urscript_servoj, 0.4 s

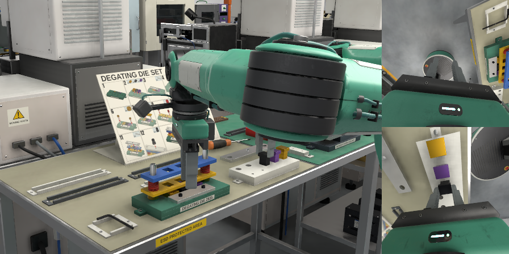R joints 83 51 -94 122 -99 85 3, 471 -204 66, 0 0 -100, -94 35 0, 32. L joints 124 71 -122 125 -81 85 -92, 452 354 180, 0 0 -100, 61 -79 0, 35. Torso joints 607. Base. Camera 74 1137 522, 42 -87 -27, -90 -43 1
servoj([1.4485, 0.8905, -1.6335, 2.1377, -1.7241, 1.4775, 0.0472]) # right
rq_move(182) # right
servoj([2.1703, 1.2407, -2.1275, 2.1746, -1.4140, 1.4798, -1.6141]) # left
rq_move(173) # left
set_torso([0.607])
set_base([0.000, 0.000, 0.0000])

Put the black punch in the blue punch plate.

servoj([1.4709, 0.8936, -1.6142, 2.1453, -1.6916, 1.5016, 0.0476]) # right
rq_move(255) # right
set_base([0.000, 0.000, 0.0003])
